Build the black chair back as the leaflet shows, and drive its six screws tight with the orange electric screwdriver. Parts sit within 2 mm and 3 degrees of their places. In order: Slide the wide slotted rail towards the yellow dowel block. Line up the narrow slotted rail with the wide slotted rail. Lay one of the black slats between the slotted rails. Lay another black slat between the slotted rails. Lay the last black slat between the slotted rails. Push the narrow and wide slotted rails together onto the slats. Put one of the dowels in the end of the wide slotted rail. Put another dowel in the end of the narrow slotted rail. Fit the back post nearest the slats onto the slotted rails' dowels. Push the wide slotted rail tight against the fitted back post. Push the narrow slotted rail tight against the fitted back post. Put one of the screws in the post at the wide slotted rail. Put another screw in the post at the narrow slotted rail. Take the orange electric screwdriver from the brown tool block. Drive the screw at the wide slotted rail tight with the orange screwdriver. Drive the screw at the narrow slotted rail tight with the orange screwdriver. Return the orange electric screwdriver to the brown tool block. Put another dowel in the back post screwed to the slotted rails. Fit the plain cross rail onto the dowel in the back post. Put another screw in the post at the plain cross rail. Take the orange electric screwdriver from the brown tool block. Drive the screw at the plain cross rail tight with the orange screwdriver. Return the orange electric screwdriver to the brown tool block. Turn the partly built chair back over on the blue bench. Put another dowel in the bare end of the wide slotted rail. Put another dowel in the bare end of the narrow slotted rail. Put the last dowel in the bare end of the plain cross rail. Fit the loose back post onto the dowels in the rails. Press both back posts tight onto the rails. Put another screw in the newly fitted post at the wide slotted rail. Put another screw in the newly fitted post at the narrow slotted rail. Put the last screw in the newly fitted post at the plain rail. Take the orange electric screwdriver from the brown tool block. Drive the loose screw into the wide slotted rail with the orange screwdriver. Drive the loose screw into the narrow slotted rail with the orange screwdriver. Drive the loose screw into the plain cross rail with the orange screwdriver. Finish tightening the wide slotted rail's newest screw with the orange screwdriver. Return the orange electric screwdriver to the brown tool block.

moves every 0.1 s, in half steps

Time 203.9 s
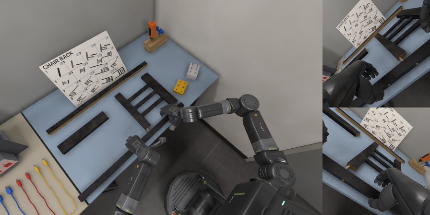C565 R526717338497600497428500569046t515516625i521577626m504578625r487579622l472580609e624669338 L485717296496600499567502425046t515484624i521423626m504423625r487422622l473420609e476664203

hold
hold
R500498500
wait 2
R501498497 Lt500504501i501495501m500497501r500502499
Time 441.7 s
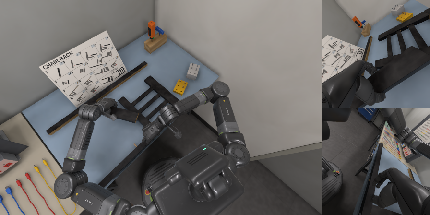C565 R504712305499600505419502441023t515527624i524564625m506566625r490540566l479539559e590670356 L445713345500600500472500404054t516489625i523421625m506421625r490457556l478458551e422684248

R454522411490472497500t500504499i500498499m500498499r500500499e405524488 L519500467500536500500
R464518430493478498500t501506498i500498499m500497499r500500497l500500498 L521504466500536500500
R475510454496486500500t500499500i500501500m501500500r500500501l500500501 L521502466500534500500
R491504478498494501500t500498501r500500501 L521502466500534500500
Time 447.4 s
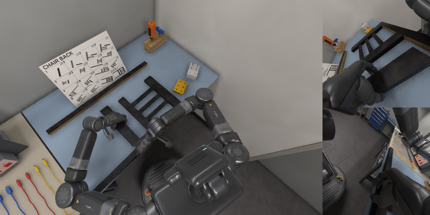C565 R495728290500600500430500428019t515530624i524564625m506564625r490540566l478539559e574681352 L455728328502600499431500428054t514489625i524421625m506420625r490457556l478458551e422692239

Lt501501500i500499500m501500500
Lt501501500i500499500m501499500
Lt502501500i500498500m500498500
R501498502500500500500 Lt501501500i500498500m500497500
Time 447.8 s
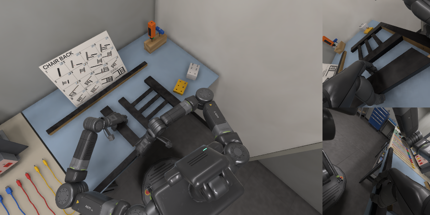C565 R495728290500600500430500428019t515530624i524564625m506564625r490540566l478539559e574681352 L456728328502600498430500428058t514492624i524419625m506419625r490457556l478458551e422692238

Lt501505500i500495500m500494500r500501501l500501501
Lt501509500i500490500m500487500r500501502l500500503
Li500490500m500484500r500500505l500501504
Lt500503500i500494500m500485500r500501504l501502506
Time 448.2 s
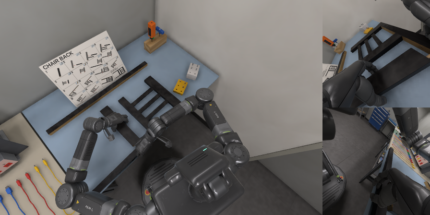C565 R495728290500600500431500428020t515530624i524564625m506564625r490540566l478539559e574681352 L456728327502600498430500428072t515498624i524411626m506412625r490458557l478458553e422693238

Lm500490499r500501506
Ll501501502
Lt500499500m500499500r500501505l500500502
Ll501501502
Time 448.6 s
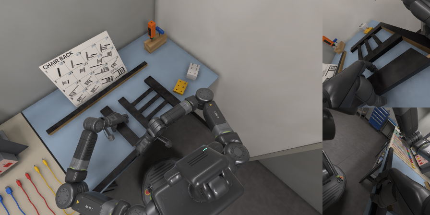C565 R495728290500600500431500428020t515530624i524564625m506565625r490540566l478539559e574681352 L456729328502600498430500428081t515500624i524408626m506399624r490459564l478460557e422693238

Lm500506501
L502494499e496490501
L502472499m500506501
L496446501t500497500i500503500m500507500
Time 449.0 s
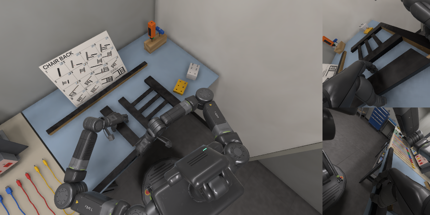C565 R495728290500600500431500428020t515530624i524564625m506565625r490540566l478539559e574681352 L456727328502600498430500428078t515499624i524408626m506405625r490460566l479461559e421691238

L474438517t500491500i500508500m500511500
R502498499 L449444535t500488500i500511500m500512500
L427464550t500488500i500511500m500512500
L416488555501500502500t500489500i500512500m500512500
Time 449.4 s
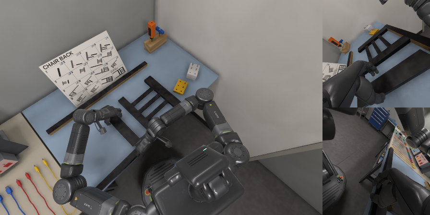C565 R495728290500600500431501428020t515530624i524564625m506565625r490540566l478539559e574681352 L449716333502600498430500428059t515490624i524417626m506416626r490460566l479461559e422686245

L411498557t500490500i500512500m500512500
L411498559503500503500t500491500i500513500m500512500
L417498557t500491500i500506500
L423500550502498506500t500491500i500506500m500506500
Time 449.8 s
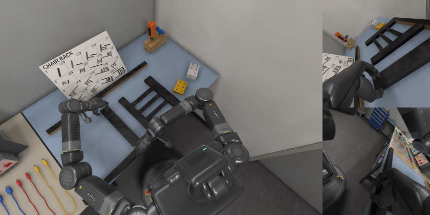C565 R495728290501600500431501428020t515530624i524564625m506565625r490540566l478539559e574681352 L430716345502600499430501429032t515478624i524432626m506431626r490460566l479461559e427681259

L436498540t500497499i499504499m500503499
L452498530t500501500i500502500m500501500
L474498517t500498500i500502500m500501500
Lt501484496i499507498m500507497r500499498l500499499
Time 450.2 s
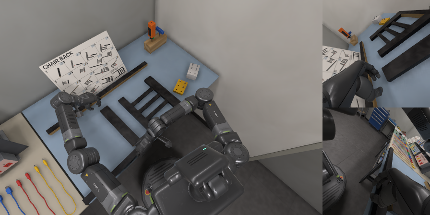C565 R495728290500600500431500428020t515530624i524564625m506565625r490540566l478539559e574681352 L418717353501600500431500428024t515474624i524435625m506434625r490460566l479461559e434673271

Rm500499499 L500496500t500498500i500501500m500501500r500499500l500499500
Lt500501500i500498500
L502498499r500500501l500500501
hold
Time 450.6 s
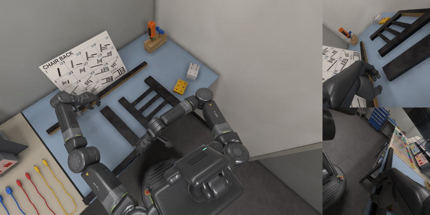C565 R495728290500600500431500428019t515529624i524564625m506564625r490540566l478539559e574681352 L417716354500600500431500428019t515470624i524436625m506436625r490459566l479460559e435673272

hold
L504512499
Rm500500501 L503534497
L505546496
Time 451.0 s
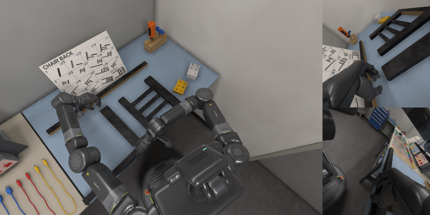C565 R495728290500600500431500428019t515529624i524564625m506564625r490540566l478539559e574681352 L417720354500600500431500428020t515471624i524435625m506436625r490459566l478461560e435675272

L504542499502502499500
L507530497
L510518494
L513508489
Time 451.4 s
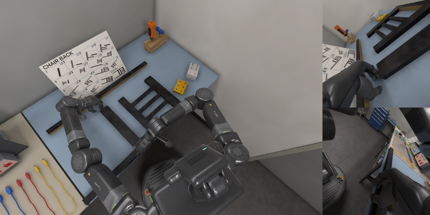C565 R495728290500600500431500428020t515529624i524564625m506564626r490540566l478539559e574681352 L418727353501600500430501429020t515471624i524435625m506436625r490459566l478461560e435679271

L516500487
L518498486e483508474
L520498486e485506478
L522498485
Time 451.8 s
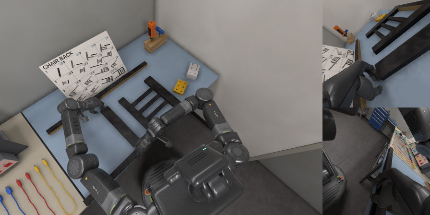C565 R495728290501600500431500428019t515529624i524564625m507564626r490540566l478539559e574681352 L420728351500600501431501428020t515471624i523436625m506436625r490459566l478461560e431681265

R498498501501504502500 L522500485
R493498505 L520498486497504499500i502499501
R489498511 L519500488
R486498514m498501499 L519500488
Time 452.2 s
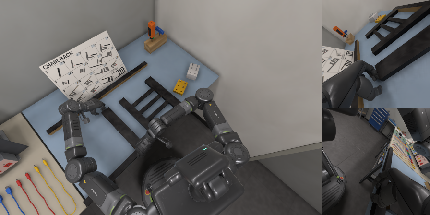C565 R495728289500600500431500428019t515529624i524564625m508564625r490540566l478539559e574681352 L422727349500600501431501428019t515471624i522437625m506436625r490459566l478461560e430683262

R485498517 L518504486i503498501
R484498519m497500500 L518504486
R482496520m496499500 L522504485i503497501
R481496523 L524504484i504497500
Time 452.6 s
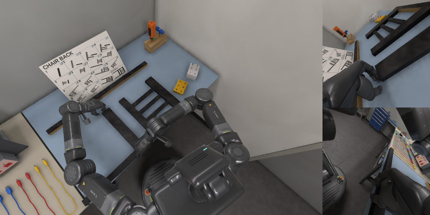C565 R494728290501600499432500427021t515529624i524564625m509566625r490540566l478539559e574681352 L423727348500600501431501427020t515471624i521437626m506436625r490459566l478461560e428684260

R480498525 L524504484i505497500
R480498525m495496499 L522504485
Li506499500
Rm494494499
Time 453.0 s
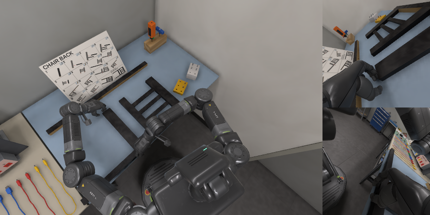C565 R494728290501600499433500426021t515529624i524564625m508568626r490540566l478539559e573682352 L424727347500600501432501426021t515471624i522435625m506436625r490459566l478461560e428685258

hold
Rm494493499 Li507500500
Rm494492498
Rm495492498 Li507501500
R487498520m495492498 L519504493
R493498516m495491497 L514504497497510499500
R500498511 L507504502i506501500
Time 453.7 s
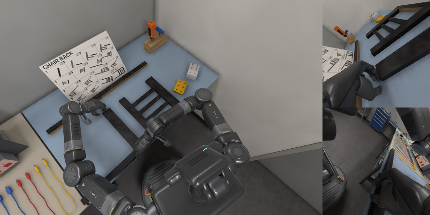C565 R494728290501600499433500426021t515529624i524564625m507566626r490540566l478539559e573682352 L424727348500600501432501426020t515471624i523436625m506436625r490459566l478461560e428684259

R502498506m496491497 L501504504
R505498502 L498504507
R510498498m498493498 L494504507i503500500
R508496499 L494504507i502499500
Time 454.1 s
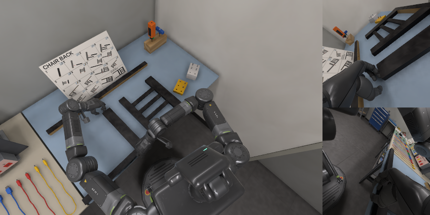C565 R495728289500600500431500428017t515529624i524564625m503560624r490540566l478539559e574682352 L422727350501600500430501429020t515471624i528437625m506436625r490459566l478461560e431683264

Rm500498499 Li500499500
R502498499m500501500
Rm501503501e499492503 Li496500500
Rm501504501
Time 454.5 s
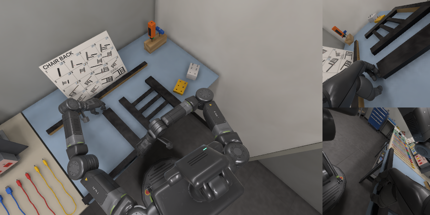C565 R496728289500600500430500429017t515530625i524564625m503559623r490540566l478539559e574681352 L422728350501600500429500429020t515471624i528436625m506436625r490459566l478461560e431682265

Rm501504502 Li497500500
R504496499m501504501 Li498500500
R504478499m502503501 L503486497
R502452499 L503472497
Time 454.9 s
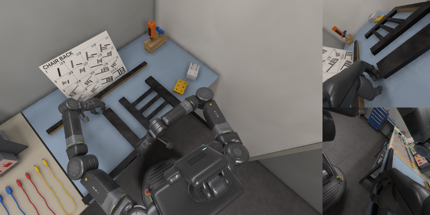C565 R496727289500600500430500429019t515530624i524564625m505564625r490540566l478539559e574680353 L422727350501600500429500429020t515471624i524436625m506436625r490459566l478461560e431682265

R502440499 L502456499
R501446497m501500500 L502448499
R502466499 L504452499
R502484499 L504466499
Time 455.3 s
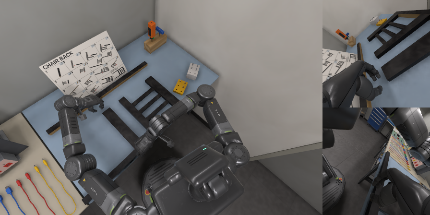C565 R496717289500600500430500429019t515530624i524564625m506564625r490540566l478539559e573674354 L422718350500600500429500429020t515471624i524436625m506436625r490459566l478461560e430678265

L502482499
L502492499
hold
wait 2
Rt500498500i500504501m500499499
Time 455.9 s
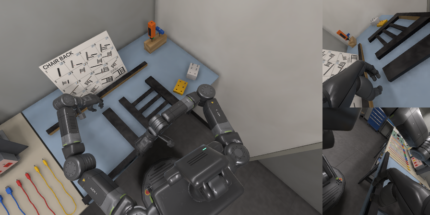C565 R496716289500600500430500429019t515530624i524564625m506564625r490540566l478539559e573674354 L422716350500600500429500429020t515471624i524436625m506436625r490459566l478461560e430677265

Rt499487502i498513503m499489491
Rt499473502i496528502m499481474
Rt500468500i495533499m499480461
Rt501471497i495527496m501492464
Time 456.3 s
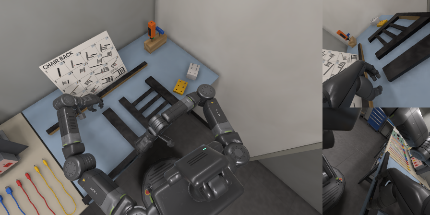C565 R496716289500600500430500429053t515501626i519596627m505543592r490540566l478539559e573674354 L422716350501600500429500429020t515471624i524436625m506436625r490459566l478461560e430677265

Rt501482496i495515496m501498475
hold
Rm500500495
hold
hold
